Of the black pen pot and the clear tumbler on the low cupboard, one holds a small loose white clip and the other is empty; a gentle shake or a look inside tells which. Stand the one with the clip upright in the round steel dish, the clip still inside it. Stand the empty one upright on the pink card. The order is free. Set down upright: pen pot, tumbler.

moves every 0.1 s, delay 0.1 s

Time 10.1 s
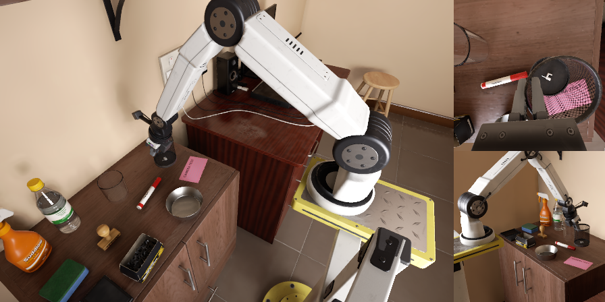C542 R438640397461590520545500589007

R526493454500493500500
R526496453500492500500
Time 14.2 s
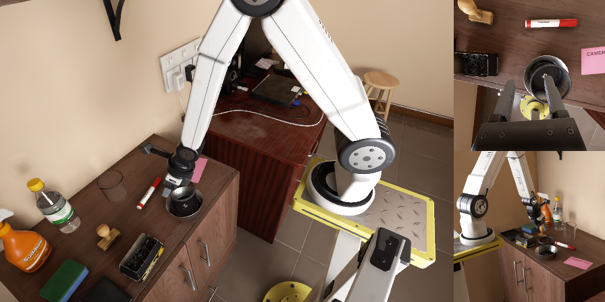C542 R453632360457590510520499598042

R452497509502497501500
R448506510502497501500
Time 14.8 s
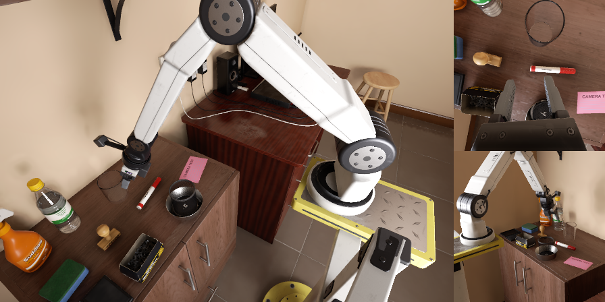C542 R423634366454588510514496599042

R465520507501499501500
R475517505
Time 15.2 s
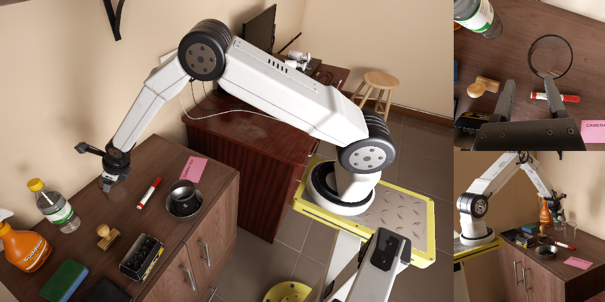C542 R407643369453588511513495599042

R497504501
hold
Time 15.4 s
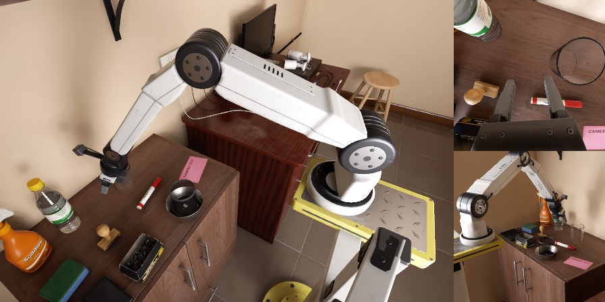C542 R406645369453588511513495599042

hold
hold
R501500505500501500500
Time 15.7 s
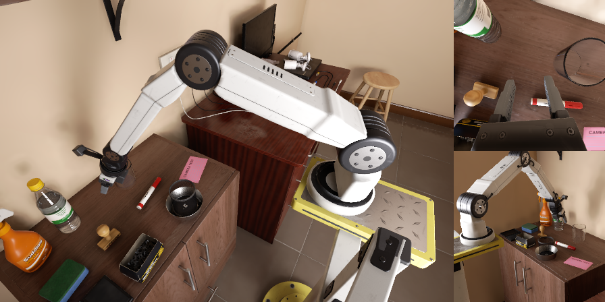C542 R406645369453588511513495599042

R501500512500502500500
R502501521500504500500
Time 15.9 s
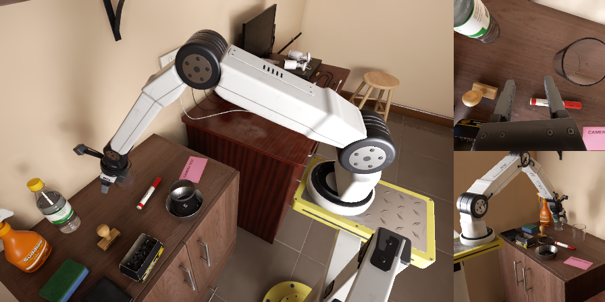C542 R406645371453588511514495599042

R502502526500505500500
R500506527500504500500
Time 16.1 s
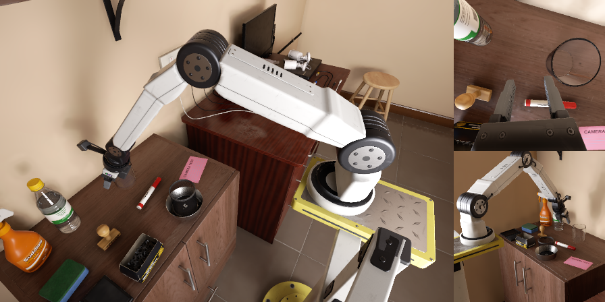C542 R406645377454588513518495598042

R497510524500504500500
R492516518
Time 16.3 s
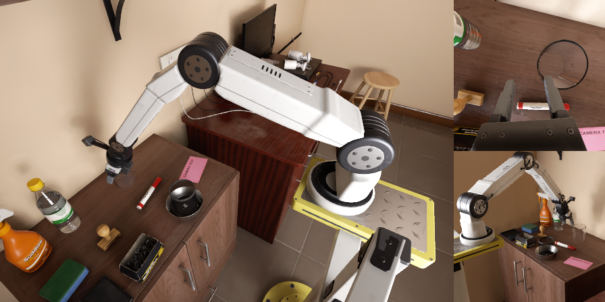C542 R406646381454588514520495598042

R489522512
R489522507
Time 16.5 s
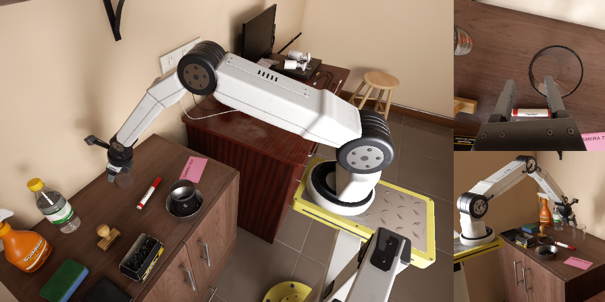C542 R404652385454588514521495598042

R491518504
R494512502500501500500
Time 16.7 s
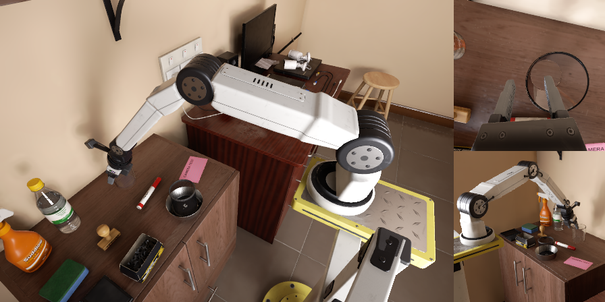C542 R401656386454588515521495598042

R496508502
hold
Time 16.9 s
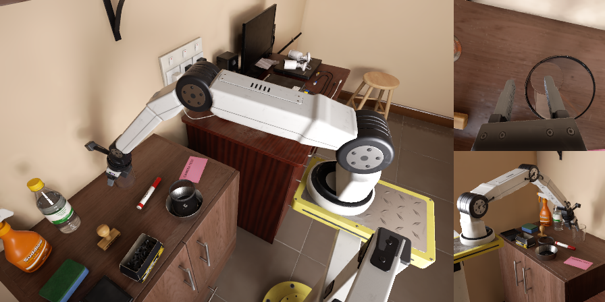C542 R401657386454588515522495597042

hold
R500500500
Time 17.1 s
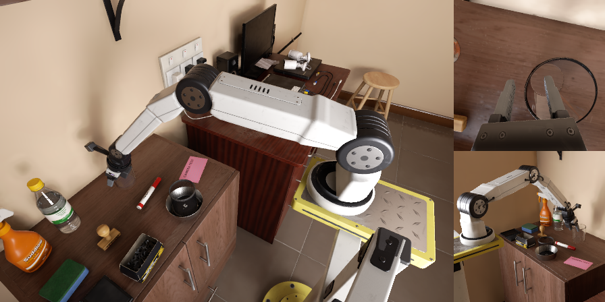C542 R400658386454588515522495597042

R500500500500500500460
R500500500500500500460
R500500500500500500460
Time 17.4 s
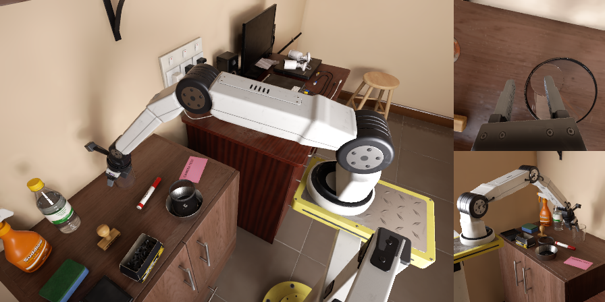C542 R400658386454588515522495597029

hold
hold
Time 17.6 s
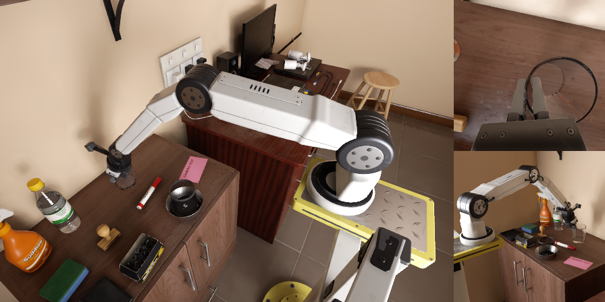C542 R400658386454588515522495597008

hold
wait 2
R500495500
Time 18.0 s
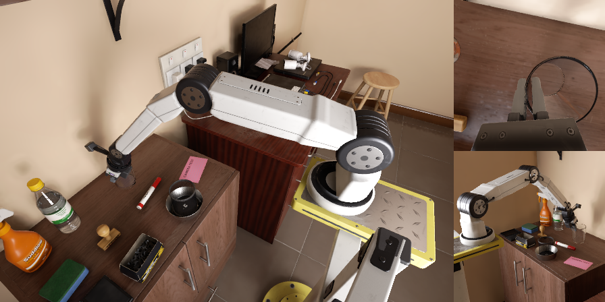C542 R400658386454588515522495597007

R501489500
R503480502
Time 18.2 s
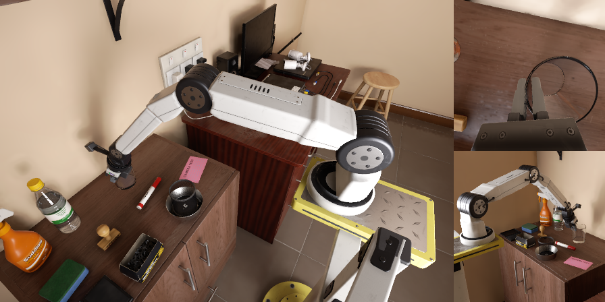C542 R401658386455588515522495597007

R509474503501501500500
R519473506501502500500
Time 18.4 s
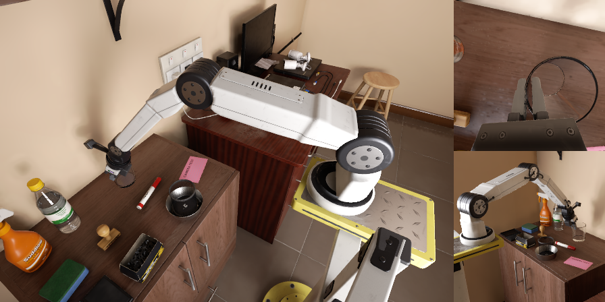C542 R402652387454588515522495597007

R529477509500503500500
R540484513500504500500
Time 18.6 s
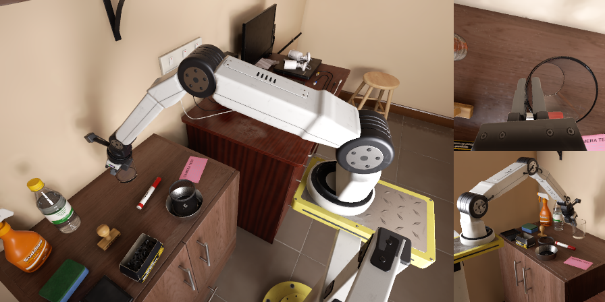C542 R407647388455588516524495597007

R547490515500505500500
R550495516500506500500
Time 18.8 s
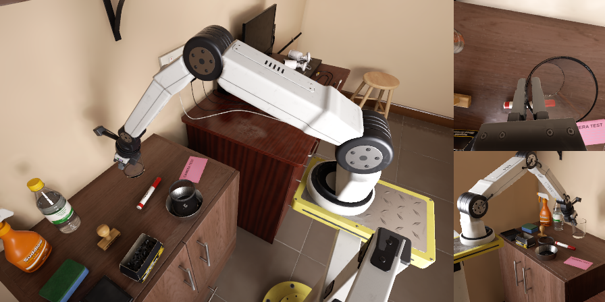C542 R416644391455588517527495596007

R550498516500506500500
R551501516500507500500
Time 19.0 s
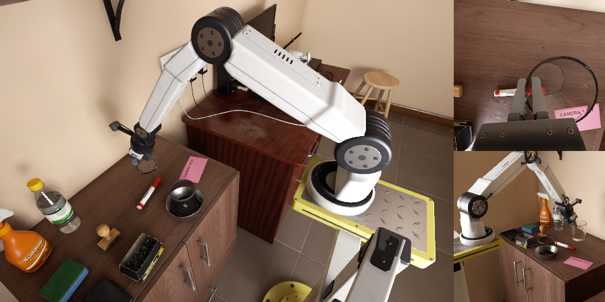C542 R426643394456588519532495595007

R551503517500508500500
R549505517500508499500
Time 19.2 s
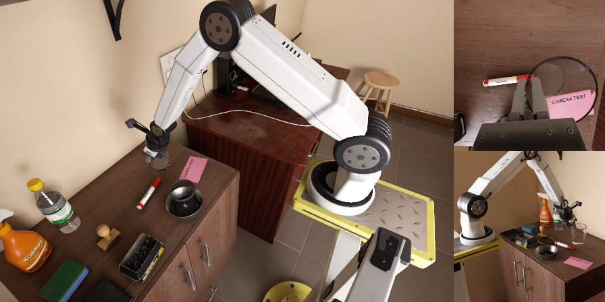C542 R437644398457587522537495593007

R546506516500508499500
R539507513500507500500
